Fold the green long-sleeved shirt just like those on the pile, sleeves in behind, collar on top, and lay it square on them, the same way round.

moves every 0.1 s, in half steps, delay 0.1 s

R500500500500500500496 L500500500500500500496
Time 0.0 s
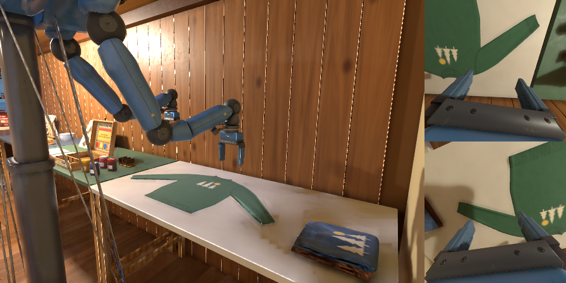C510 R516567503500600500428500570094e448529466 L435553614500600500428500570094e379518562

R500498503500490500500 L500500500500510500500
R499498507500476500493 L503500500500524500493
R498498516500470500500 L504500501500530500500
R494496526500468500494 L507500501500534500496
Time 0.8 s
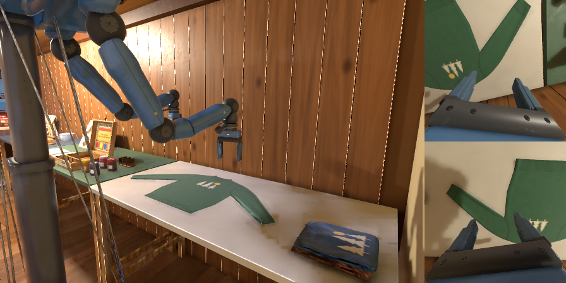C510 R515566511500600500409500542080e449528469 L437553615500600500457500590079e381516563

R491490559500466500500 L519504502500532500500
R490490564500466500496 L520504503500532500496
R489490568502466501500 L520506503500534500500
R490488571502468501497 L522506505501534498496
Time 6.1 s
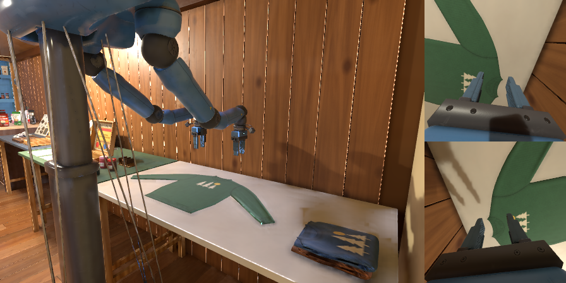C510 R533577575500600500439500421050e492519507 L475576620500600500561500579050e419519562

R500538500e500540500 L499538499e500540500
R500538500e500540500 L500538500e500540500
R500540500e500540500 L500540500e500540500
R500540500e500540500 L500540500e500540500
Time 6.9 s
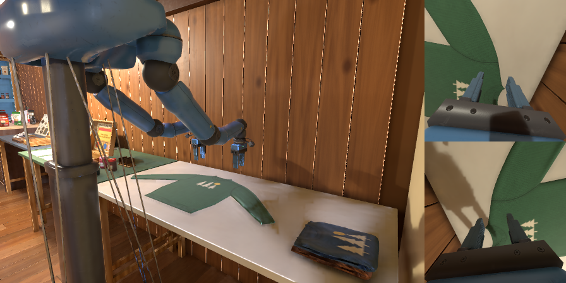C510 R533595575500600500439500421050e492537507 L475595620500600500561500579050e420537562

R500540500e500540500 L500540500e500540500
R500538500e500540500 L500538500e500540500
R499532499e500540500 L500532500e500540500
R499524499e500538500 L499524499e500538500
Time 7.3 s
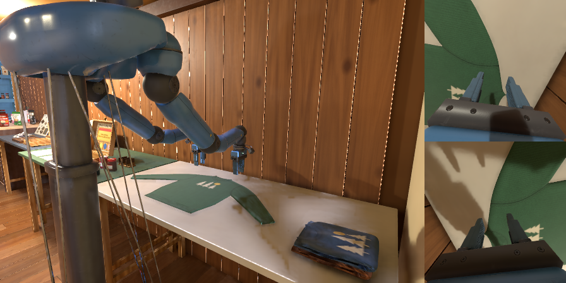C510 R533603575500600500439500421050e492546507 L475603620500600500561500579050e419546562

R500512500e500522500 L500512500e500522500
R500502500
hold
hold
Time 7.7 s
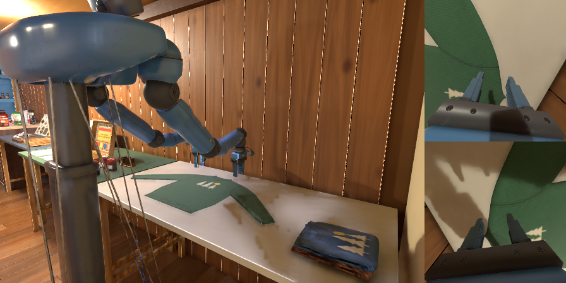C510 R533606576500600500439500421050e492552507 L475606620500600500561500579050e420551562

hold
hold
R500506500 L499506499
R500512500 L499512499
R500520500 L499518499
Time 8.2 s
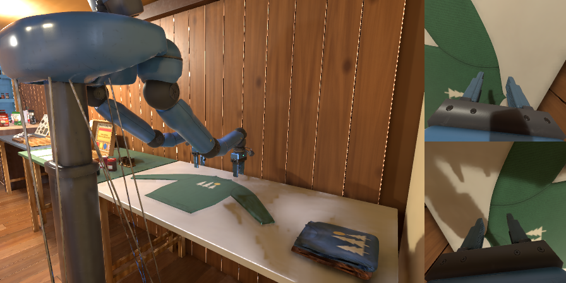C510 R533606575500600500439500421050e492551507 L475606620500600500561500579050e419551562

R500526500 L499526499
R500530500 L500532497
R500532500 L501532499
R500530500 L500530500
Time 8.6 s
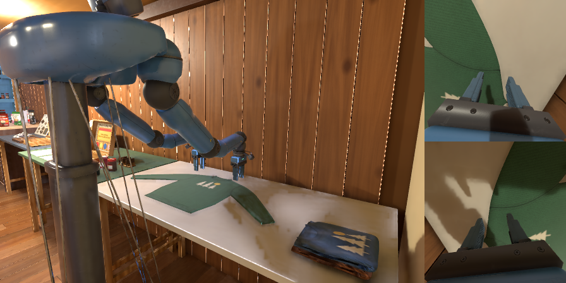C510 R533612575500600500439500421050e492551507 L475612619500600500561500579050e419552562

R500528500 L499528499
R500520500 L499520499
R500512500 L499514499
R501506499
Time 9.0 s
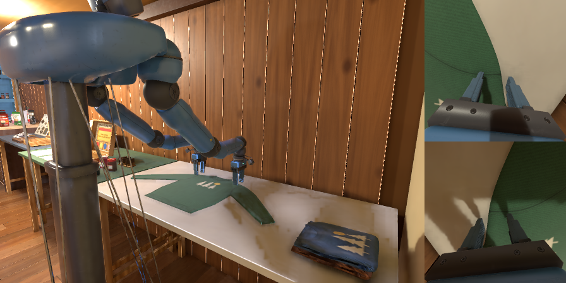C510 R533618576500600500439500421050e492551507 L475618619500600500561500579050e419552562

hold
R499500499
hold
L500500500
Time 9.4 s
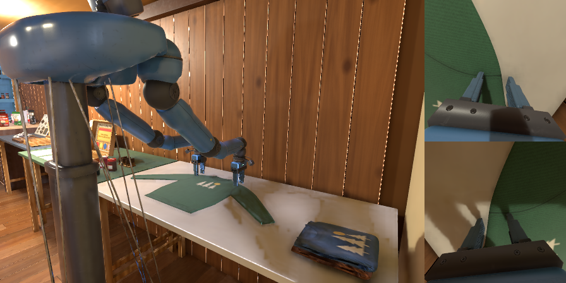C510 R533619575500600500439500421050e492551507 L475619619500600500561500579050e419552562

R500500500 L500502500
R500502500 L500504500
R500502500 L500506500
R500502500 L500506500
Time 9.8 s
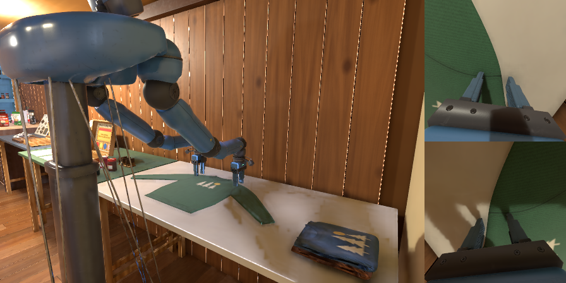C510 R533619575500600500439500421050e492551507 L475619619500600500561500579050e420551562

R500502500 L500506500
R500502500 L500506500
R500502500 L500506500
R500504500
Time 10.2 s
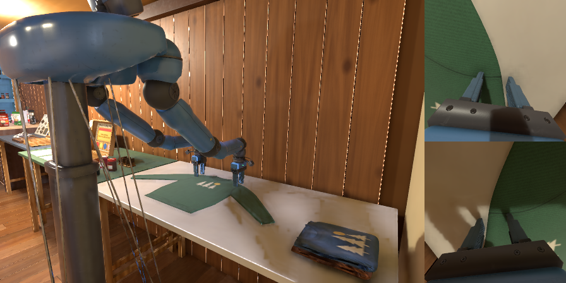C510 R533620575500600500439500421050e492550507 L475620619500600500561500579050e420551563

R500504500
R500504500
R500504500
R500504500500500500495 L500506500500502500495
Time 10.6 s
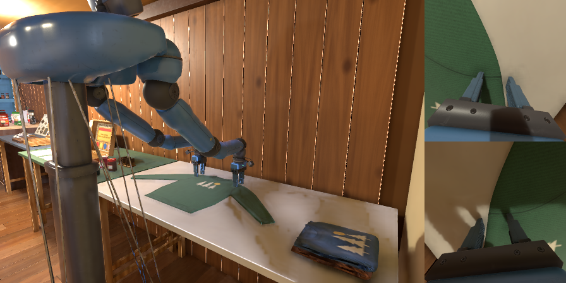C510 R533620575500600500439500421050e492550507 L475620619500600500561500579050e420551563

hold
L500508500501500499500
R500506500
L500506500
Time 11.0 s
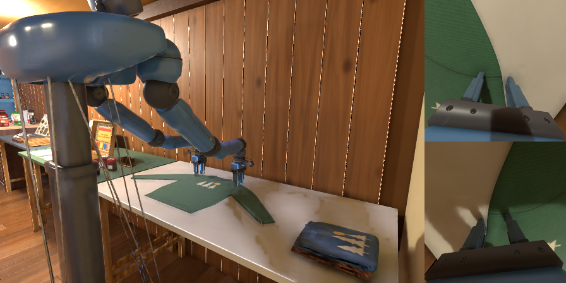C510 R533620575500600500439500421045e492550507 L475620619500600500561500579045e420550563

hold
hold
hold
R501504501500500500495 L500508500500500500494
R501506501
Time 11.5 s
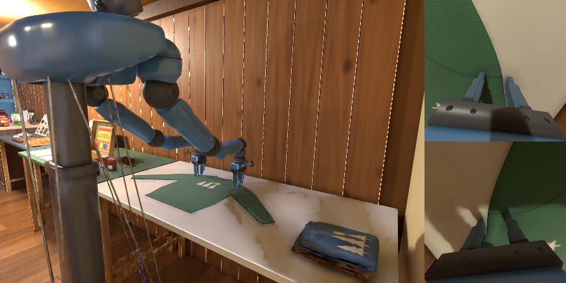C510 R533620575500600500439500421045e493550508 L475620619500600500561500579045e420551563

hold
hold
L501506501
hold
R500506500501500499495 L501508501501500499495
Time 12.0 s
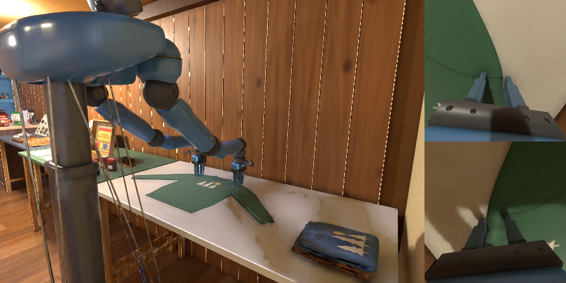C510 R533620575500600500439499421040e493550508 L475620619500600500561500579039e420551563

hold
R501508501500500500495 L500506500500500500495
R501508501
R501506501500500500494 L500508503500500500495
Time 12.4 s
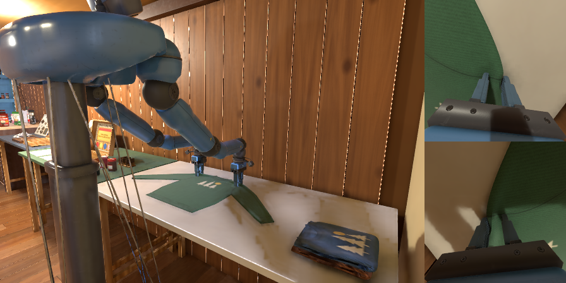C510 R533620575500600500439500421030e492550508 L475620619500600500561500579030e420551563

hold
hold
R501508501
R501508501500500500495 L501508501500500500495
hold
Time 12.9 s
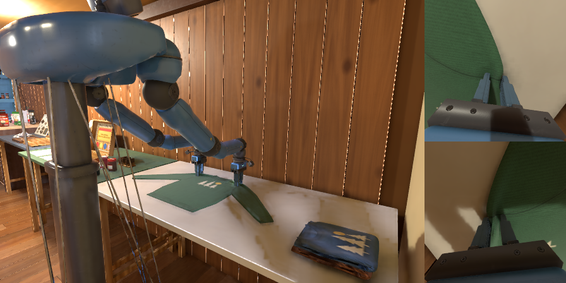C510 R533620575500600500439500421025e493550508 L475620619500600500561500579025e420551563

R501508501500500500495 L501508501501500499494
hold
R500506500501500499495 L500508500500500500495
hold
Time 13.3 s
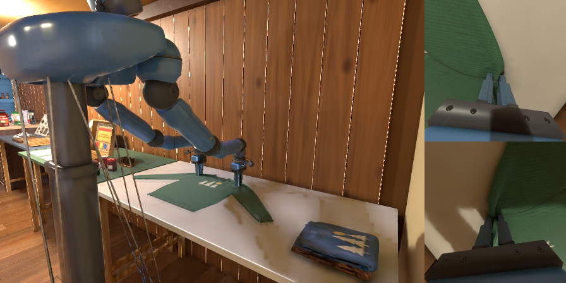C510 R533620575500600500439499421015e493549508 L475620619500600500561500579015e420551562

R501508501500500500497 L501508501500500500497
hold
R500506500
hold
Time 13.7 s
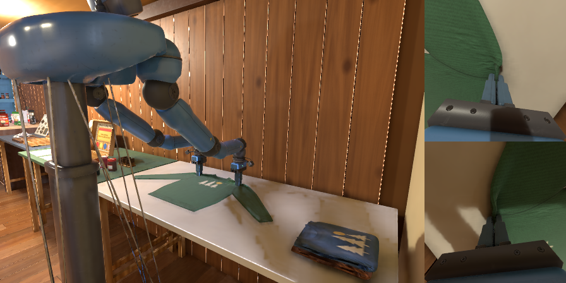C510 R533620575500600500439500421008e493550508 L475620619500600500561500579007e420551563

hold
hold
hold
hold
hold
R500508500
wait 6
L500510500
hold
L500508500
hold
hold
hold
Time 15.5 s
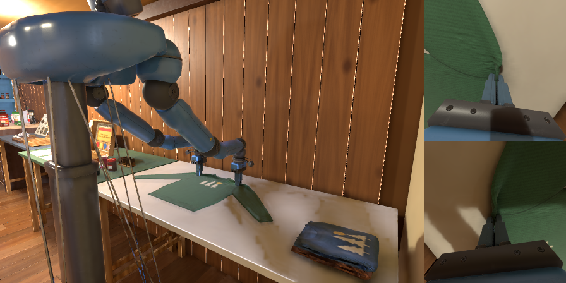C510 R533620575500600500439500421008e492550507 L475620619500600500561500579007e420551563

hold
hold
L500510500
hold
L500508500
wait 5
L500510500
hold
hold
L500508500
R501510501
hold
R500508500
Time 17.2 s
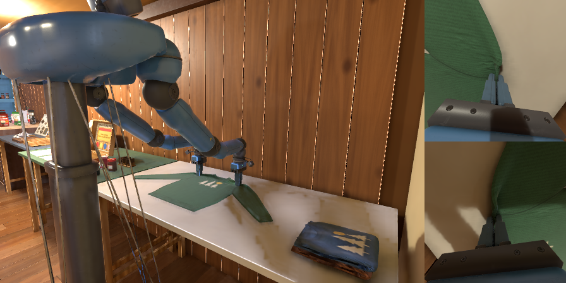C510 R533620575500600500439500421008e492550508 L475620619500600500561500579007e420551563

hold
R500506500 L500510500
hold
hold
L500508500
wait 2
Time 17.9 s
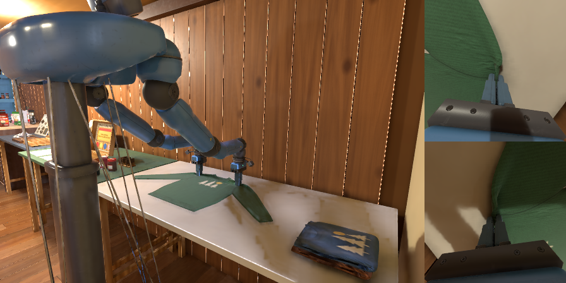C510 R533620575500600500439500421007e492550507 L475620619500600500561500579007e420551563

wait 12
R500504500 L500506500
R500498500e500488500 L500498500e500490500
R500486500e500474500 L500486500e500476500
R500470500e500464500 L500472500500500500495e500466500
R500458500500500500495e500460500 L499458499e500462500
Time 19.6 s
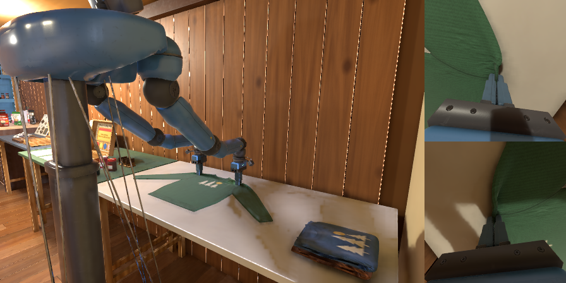C510 R533619576500600500439500421006e492548507 L475619619500600500561500579006e420548563

R499448499e499460499 L499448499e499462499
R499446499e499462499 L499448499e499462499
R500456500e499462499 L499456499e500460500
R500460500e500460500 L500462500e500460500
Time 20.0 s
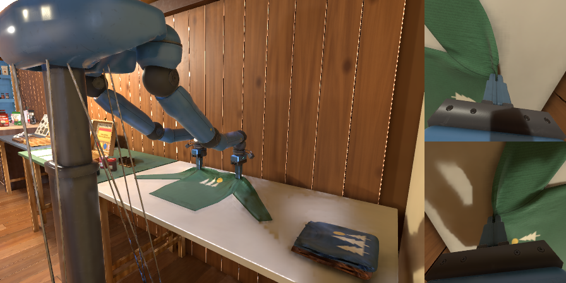C510 R533608575500600500439500421003e492539507 L475608619500600500561500579003e420540562

R501460499e500460500 L500462500e500460500
R501462499e500458500 L500462500e500458500
R500460500e500458500 L499460499e500458500
R500458500e500460500 L499456499e500458500
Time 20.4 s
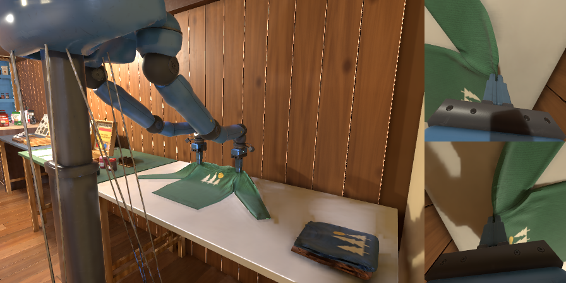C510 R533599575500600500439500421003e492530507 L475600619500600500561500579003e420531562

R499458499e500460500 L500456500e500460500
R499462499e500460500 L500462500e501458501
R500458500e500460500 L500460500e500458500
R500458500e500460500 L500458500e500460500
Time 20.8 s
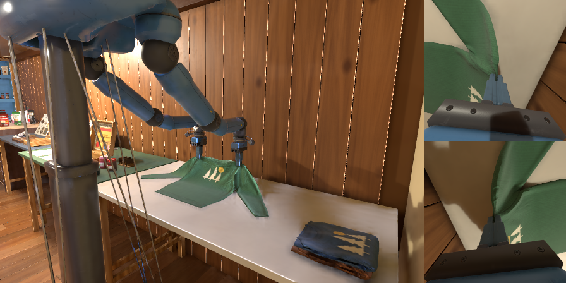C510 R533591575500600500439500421003e492521507 L475591619500600500561500579003e420522562

R500462500e500460500 L499460499e500460500
R500462500e500460500 L499462499e500460500
R500458500e500460500 L500462500e500460500
R499460499e500460500 L499462501e500460500
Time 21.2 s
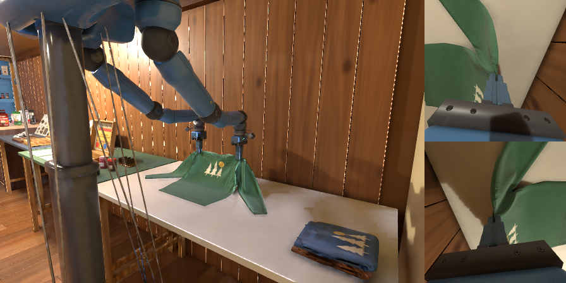C510 R533581576500600500439500421003e492512507 L475582619500600500561500579003e420513562

R499464499e500460500 L500462500e500458500
R500470500e501458501 L499468499e501458501
R500478500e501466501 L499478499e501466501
Re500484500 Le501484501
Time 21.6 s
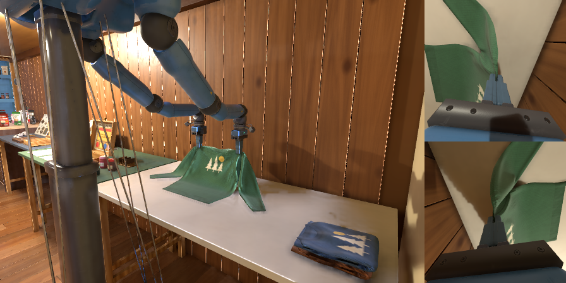C510 R533573576500600500439500421003e492503507 L475574619500600500561500579003e420504562

L500498500
hold
hold
hold
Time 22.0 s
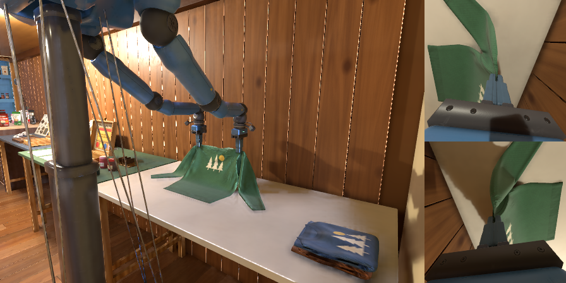C510 R533573576500600500439500421003e492501508 L475573619500600500561500579003e420502562

hold
hold
hold
hold
R500496500504500496500 L500496500504500499500
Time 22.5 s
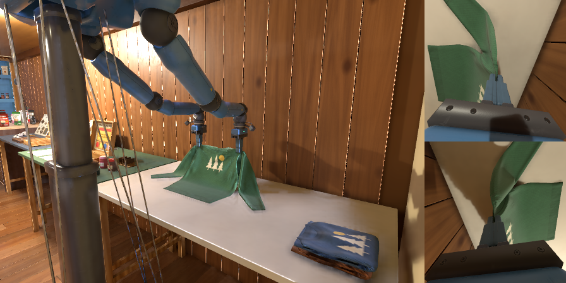C510 R533572576500600500439500421003e492501508 L475573619500600500561500579003e420502562

R500492500507500493500 L500492500509500494500
R499486499509500492500 L499486499510500493500
R499480496510500493500 L497480497510500493500
R496476493510500493500 L494474494510500493500
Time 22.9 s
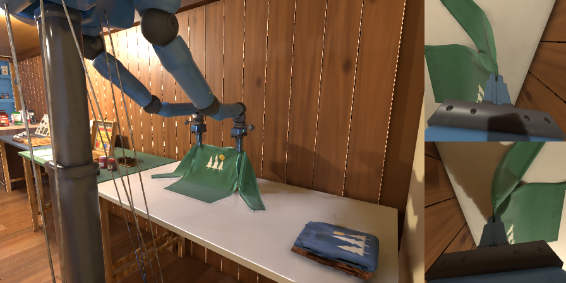C510 R533571576504600505439506421003e490506504 L475571619504600505561494579003e417507559

R496472493510500493500 L494472494510500493500
R493468493509500492500 L494468494509500494500
R493466493507500493500 L494464494509500494500
R493462493509500494500 L494462491509500492500
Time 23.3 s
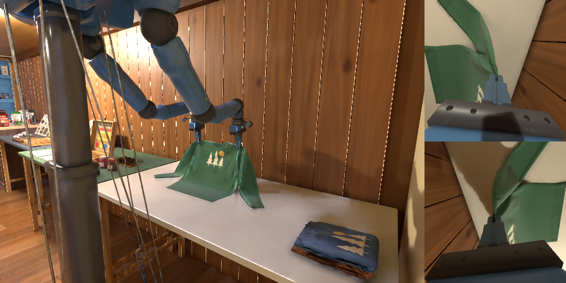C510 R532566574509599511440514422003e486513498 L474566618508599511561486578003e413514554

R493458490510500493500 L493460490509500492500
R493458490510500493500 L492458491509500494500
R493456490510500493500 L492454491510500493500
R493456490509500492500 L493454490510500493500
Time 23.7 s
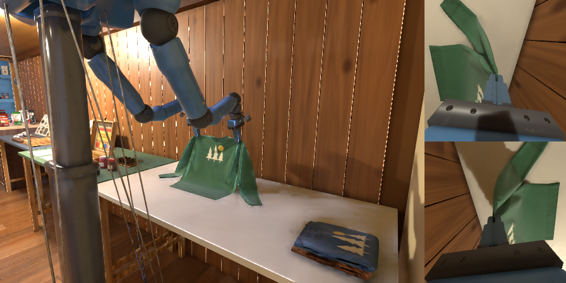C510 R530556572515597519441524423003e483518494 L473556616514597519559476577003e409518550

R493454490509500492500 L493456490510500493500
R493456490510500493500 L493456493510500493500
R492456491510500493500 L493456493510500493500
R492458491509500492500 L494456491509500494500
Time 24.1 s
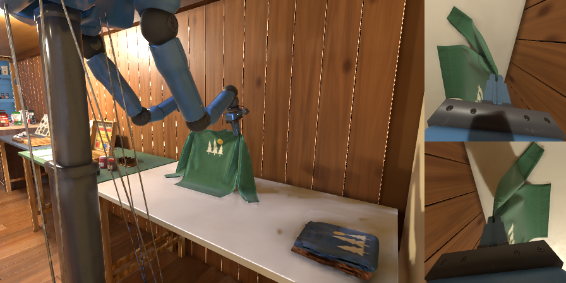C510 R529546570520594526442533425003e481521490 L471546614520594526558467575003e406521547

R494458491509500492500 L494458491509500494500
R496462493510500493500 L496462493510500493500
R494464494509500494500 L496464493509500492500
R496466496509500494500 L496466496507500493500
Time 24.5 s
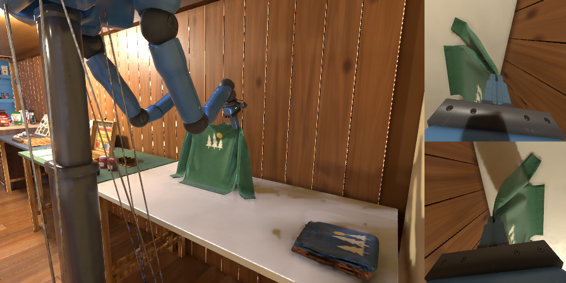C510 R527537568525591533445541428003e479523488 L470537613525591533556459572003e405523545

R496466496507500493500 L496466496509500494500
R494466494507500493500 L496466496509500494500
R496464493509500494500 L494464494509500494500
R497462494510500493500 L494462494510500493500
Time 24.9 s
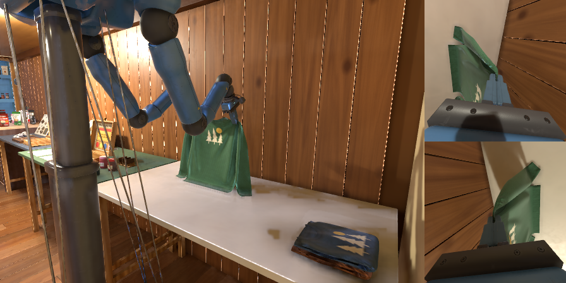C510 R526530567530588538447548430003e478524487 L469530612529588538554452569003e404524544

R497462494509500492500 L496462493510500493500
R496462493507500493500 L496462493507500493500
R494462494509500494500 L496462496507500493500
R496462496509500494500 L496462496509500494500
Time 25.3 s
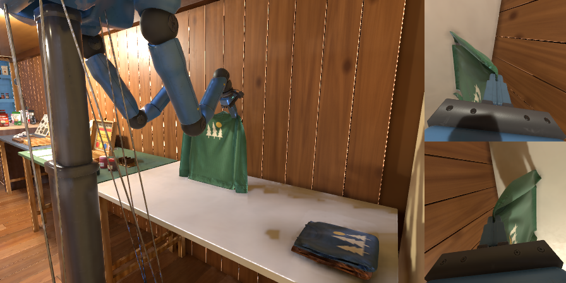C510 R525522566534583543449555434003e477524487 L468522610534583544551445566003e404524543

R497464494509500494500 L496464496509500494500
R497464494507500493500 L496464496509500494500
R497466494507502493500 L496466496509500494500
R496468496509502494500 L497468494509500494500
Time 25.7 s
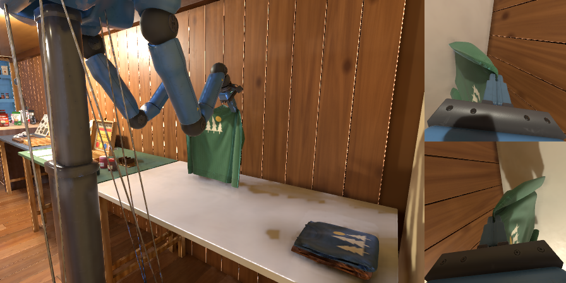C510 R525515565537580548452561437003e477524487 L467515610537580548549440563003e404524543

R496470496509500494500 L497470494507500493500
R497472497507500493500 L497474497507500493500
R497476497507500493500 L497476497509500494500
R499480499510500493500 L497478497510500493500
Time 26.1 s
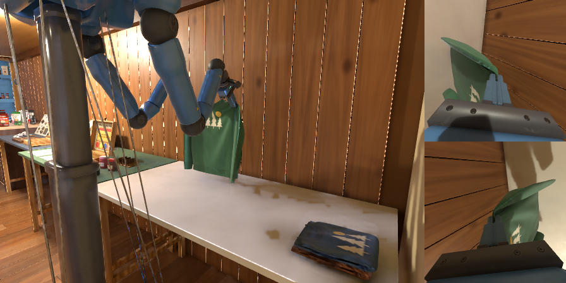C510 R524507564541574553455567441003e476524487 L467507609541574553546433559003e404524542

R499484499510500493500 L499484499510500493500
R499486499509500494500 L500488500509498494500
R499490499506500494500 L500490500507498493500
R501496499504500496500 L499494499504500496500
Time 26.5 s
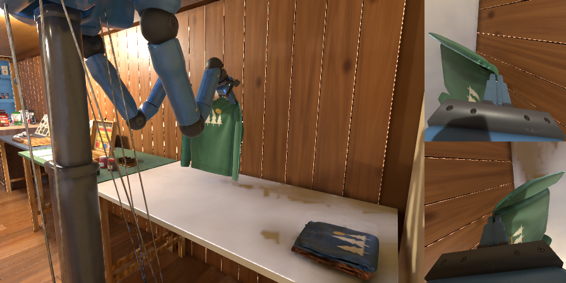C510 R524504564544569557458572445003e475525485 L467504608544569557543428555003e403525541

hold
L500500500
hold
hold
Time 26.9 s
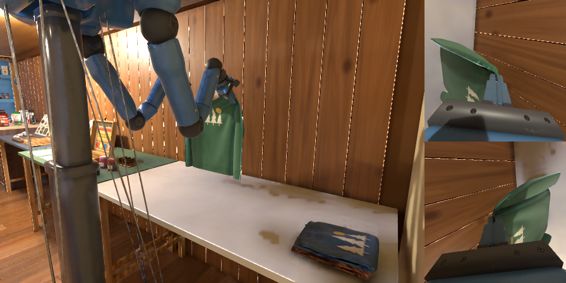C510 R524503564546567559459574447003e475526484 L467503608545567559541426553003e402526540

hold
hold
hold
hold
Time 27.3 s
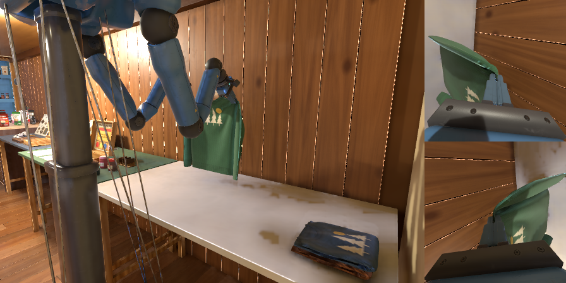C510 R524503564546567559459574447003e475526484 L467503608545567559541426553003e402526540

hold
hold
hold
hold
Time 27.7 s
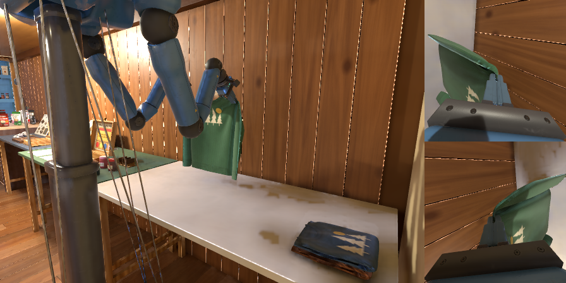C510 R524503564546567559459574447003e475526484 L467503608545567559541426553003e402526540

hold
hold
hold
hold
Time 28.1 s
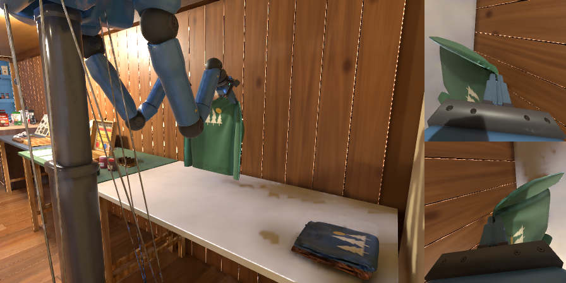C510 R524503564546567559459574447003e475526484 L467503608545567559541426553003e402526540

hold
B500499501
B499492510
B497480524
R501498496 B496468538
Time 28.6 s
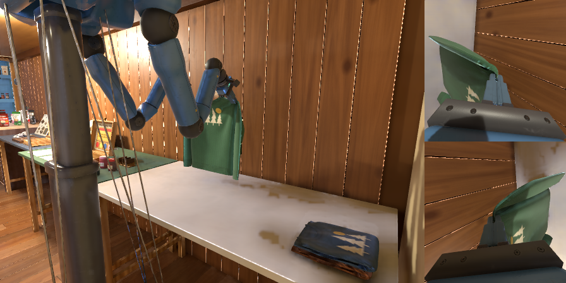C510 R523503565545567559460574447003e475526484 L465503609544567559540426554003e402526539

B495460548
B495457553
B495458552
B495463546
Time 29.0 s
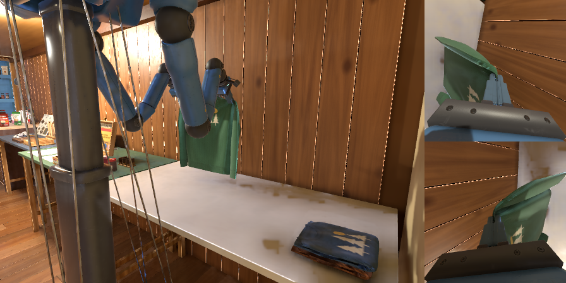C510 R520503569537567565467574442003e483526483 L457503604536567565533426558003e404526528

B496473534
B498485520
hold
B500501501
